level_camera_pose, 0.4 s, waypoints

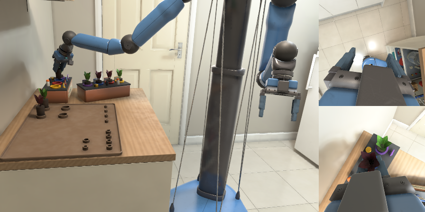R -554 344 1535, -44 82 36, 63 0 78, 30. L 420 318 873, -9 93 -36, -97 1 25, 94. Base. Camera 495, 2 33 94, 100 -5 0
R362586634456582536563500578030 L605579468491593464403501525094 B500500500

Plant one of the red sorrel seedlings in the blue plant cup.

R362593634455582536563500578030
